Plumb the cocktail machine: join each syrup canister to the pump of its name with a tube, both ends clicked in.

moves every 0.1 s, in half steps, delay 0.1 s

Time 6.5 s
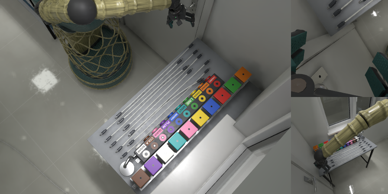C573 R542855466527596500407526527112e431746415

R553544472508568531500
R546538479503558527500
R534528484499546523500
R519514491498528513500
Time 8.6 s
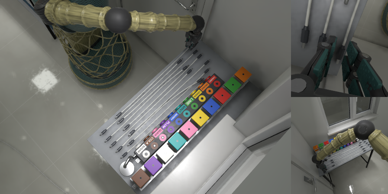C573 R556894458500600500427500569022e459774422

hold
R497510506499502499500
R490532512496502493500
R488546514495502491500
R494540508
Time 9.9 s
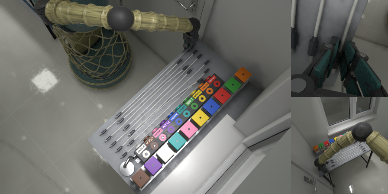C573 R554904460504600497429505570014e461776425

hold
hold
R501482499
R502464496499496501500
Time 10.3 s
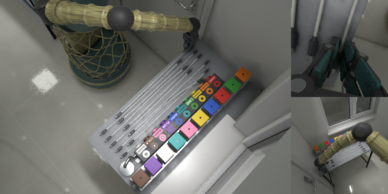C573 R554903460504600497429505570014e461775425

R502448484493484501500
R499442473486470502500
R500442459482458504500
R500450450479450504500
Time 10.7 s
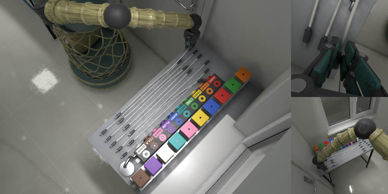C573 R554892454504599489416509553014e457769424

R500458445479448501500
R499466441479448501500
R500468436479448498500
R500474434479448495500
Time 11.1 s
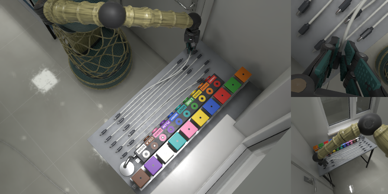C573 R554884441510597476402514516014e452764421

R500480434479450492500
R502482432478450491500
R502484432478450488500
R505486432478450485500e462472481
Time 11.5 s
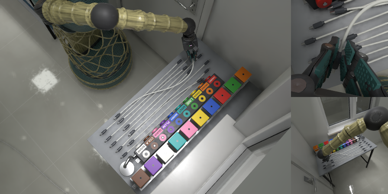C573 R555879425530590468407521471014e444759416

R503488431478452482500e465470486
R505490435476456481500e469474488
R506492439478462480500e476476498
R504496446479468478500e486478511
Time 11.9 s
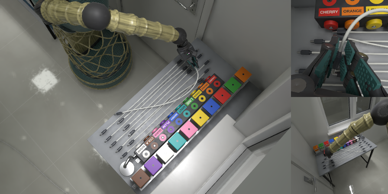C573 R556878412550580466422525443014e438753413

R504496452479474478500e482496484
R506496453477478478500e471532428
R507498449477482475500e459564387
R509498442473488471500e459582381
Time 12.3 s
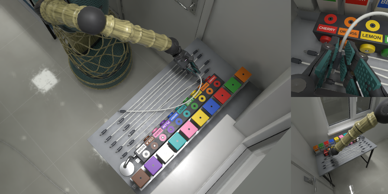C573 R557877402567565465437525427014e432758402

R512494437464494465500
R515496434457502463500
R517500431456510465500
R519502430454518469500e547566497
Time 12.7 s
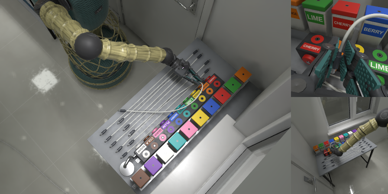C573 R560877388579536450442517420014e430775387

R522504433454524475500e566558523
R524502441455526479500
R523504454462524486500
R516504471473518492500
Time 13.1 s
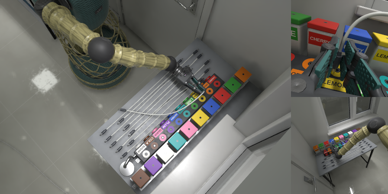C573 R565878375573506432432503427014e443786392

R507500487
R501498499496504498500
hold
hold
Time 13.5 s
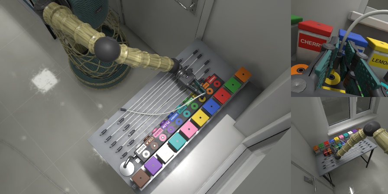C573 R566878374570500429429500430014e446789394

R500508500
R500514500499500501500
R500518500
R500520500
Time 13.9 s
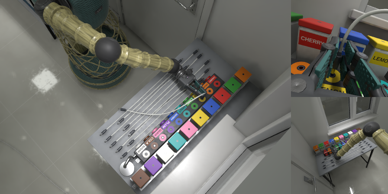C573 R566880374570500429429499430014e447791394

R500522500
R500522500501500501500
R500526500
R500530500503498503500e507512502
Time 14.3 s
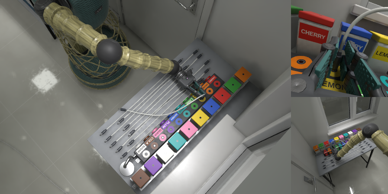C573 R566884373570500428429499430014e448794393

R500536500504498504500
R500538500505500506500
hold
R500532500
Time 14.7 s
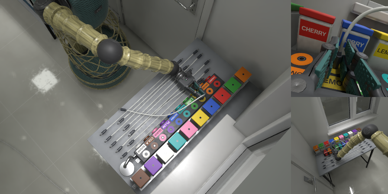C573 R566885373570500429429500430014e449795394

R500516500503500503500
R499500501501500501500
R500496503
R500496503500500500500
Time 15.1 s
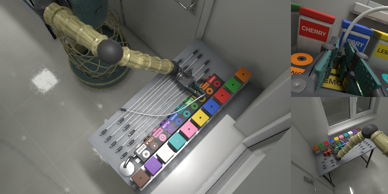C573 R566885373570500429429499430014e448794393

hold
R499496501500500500500
R500498500
hold
hold
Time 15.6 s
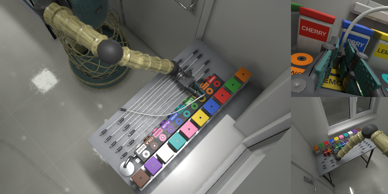C573 R566885373570500429429499430014e448794393

hold
R499500501500500500510
R499498501500500500508
R497496503
hold
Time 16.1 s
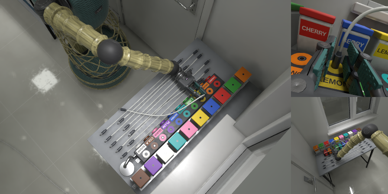C573 R566884374570500429429499430022e448794393

hold
hold
R497500503
R481500518
R459498536
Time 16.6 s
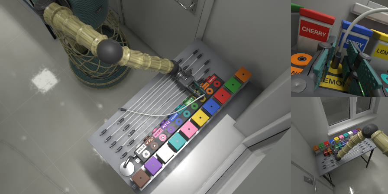C573 R565884374570500429429499430022e448793393

R431496541501502513500e479456501
R404494536502506528500e466430502
R389492525504510543500e452410501
R384492511509512550500e442406503
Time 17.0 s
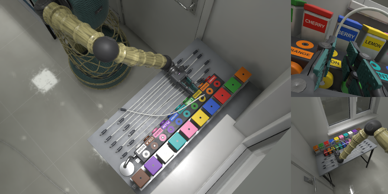C573 R548884382568510427428490432022e441780393

R381494500511512553500e435406504
R380496492514510553500e429408504
R381494488517508553500
R382496485520506553500
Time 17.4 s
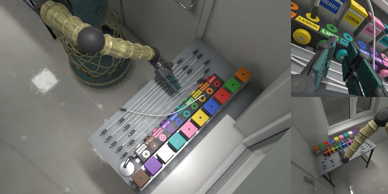C573 R523883381553539425431469435022e426761393

R382498480524502552500
R383498476528500550500
R383498473530494549500
R383500473530488546500
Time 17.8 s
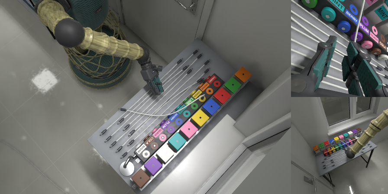C573 R498882377533567434444457429022e406747392

R386502470530482540500
R391504469530476538500
R395508465530472535500
R399510463527468532500
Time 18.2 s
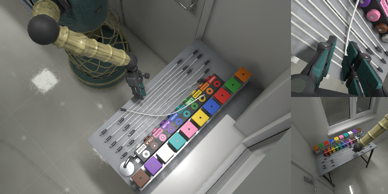C573 R474883370519587454469461414022e383741388

R402520460525466529500
R402532455522462529500
R422544455519462526500
R456550465515468522500
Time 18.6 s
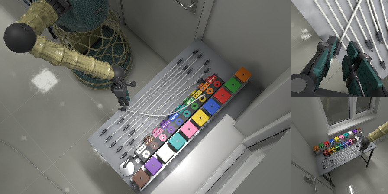C573 R453888361509596473500473404022e363748378

R484542480509478516500
R496520493
hold
hold
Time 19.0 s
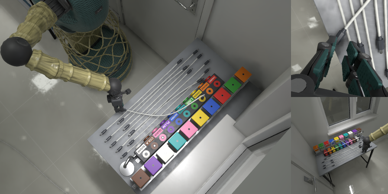C573 R449895357503598480515480403022e362754373

hold
R501500499
hold
hold
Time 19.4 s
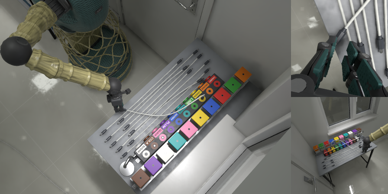C573 R449895357503598480515479403022e362753374

R503498500
hold
hold
hold
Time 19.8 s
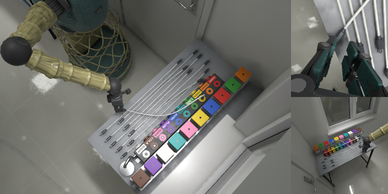C573 R449895357503598480515479403022e363753374

R514492506506504500500
R529486511511508500500
R535492514513506502500
R532500514510504502500
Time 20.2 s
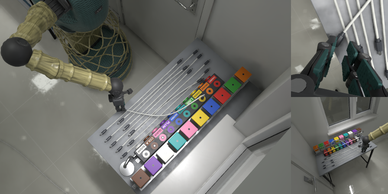C573 R453893358502599485511484402022e364756372

R520504509
R508500503503502500500
hold
R500500500500500500500
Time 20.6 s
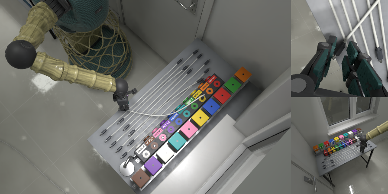C573 R457894360501599489510488401022e366757371

R500502500500500500500
R501504499503508500500
R502508493506516500500
R502512490508518500500
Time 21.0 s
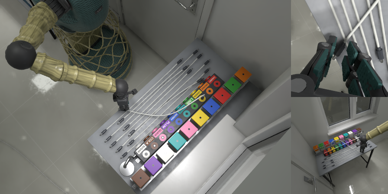C573 R457894359501599490506490401022e366758370

R505514490508518500500
R503516494
R501522499501504501500
R500526500
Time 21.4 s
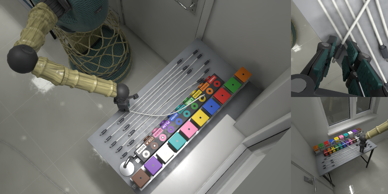C573 R457898358500600495496494400022e367762368

R500528500
R499522499
R500512500
hold
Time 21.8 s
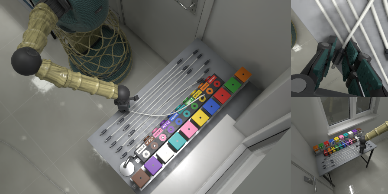C573 R457903357499600495496495400022e370764367

R501500501
R500500500500500500478
hold
hold
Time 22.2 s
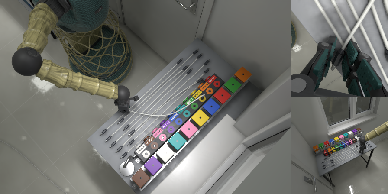C573 R457903357499600495496495400015e370764367

hold
hold
hold
hold
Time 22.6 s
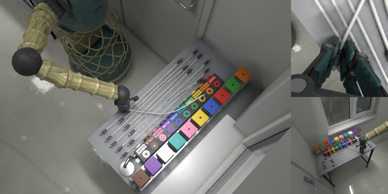C573 R457904357499600495496495400014e370764367

hold
R500498503
hold
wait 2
R506474503
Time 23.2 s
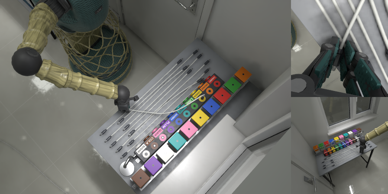C573 R457903357499600495496495400014e370764367

R514444503497502497500
R537422507489506488500
R556416510477512478500
R576420511467516471500
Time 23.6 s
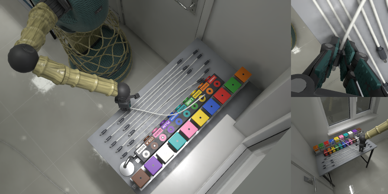C573 R464889358507599486490487401014e369754374

R585428511463516466500
R583442509466514466500e589412606
R579452508471512467500e585436593
R578460506473510465500e562466560
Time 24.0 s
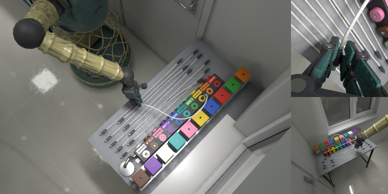C573 R480877360525590463476469408014e385737394

R579462505474508464500e532500511
R582464502476506463500e509532469
R595464498476506457500
R603464496476506448500
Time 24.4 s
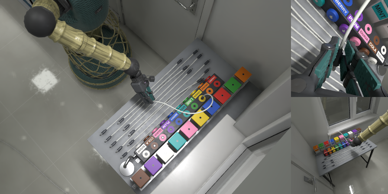C573 R497869361543573446462461416014e390741391

R609462493479506446500
R609466490482506443500
R608470483486506442500
R608476478489506442500e550604445
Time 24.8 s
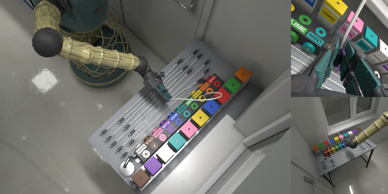C573 R523861360565540435442471424014e396759377

R604482468490506443500e559604458
R603486460493508443500e565606466
R598494449494508450500e563602476
R588500439495506460500e560588488
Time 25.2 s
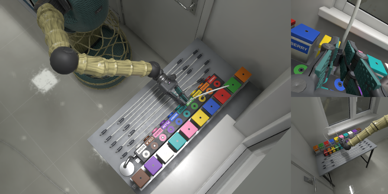C573 R543857354571513431431491428014e410780371

R571502438496504476500
R554502446
R528500465
R508500485
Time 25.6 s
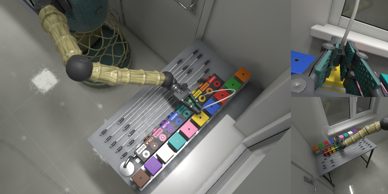C573 R558857342570501429429500430014e418789371

hold
hold
hold
hold
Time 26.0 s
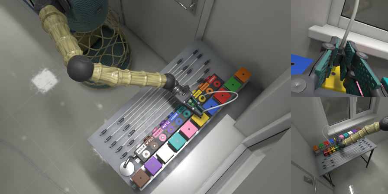C573 R558858341571502429429499429014e418790371

R500500497
R500500497
hold
hold
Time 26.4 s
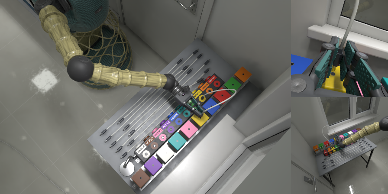C573 R558858341570502429429499430014e418790370

hold
hold
hold
R500508497
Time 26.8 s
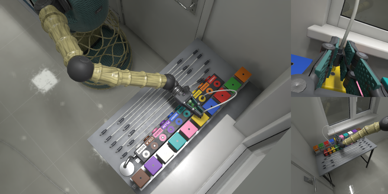C573 R558858341570502429429499430014e417790370

R500516494503500500500
R500520494
R500518497
R500520503
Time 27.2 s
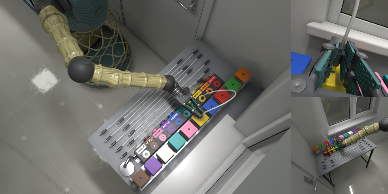C573 R558861340570502429429500430014e418792370

R500522503501500501500
R500528500503500503500
R500532500504500504500
R500536500
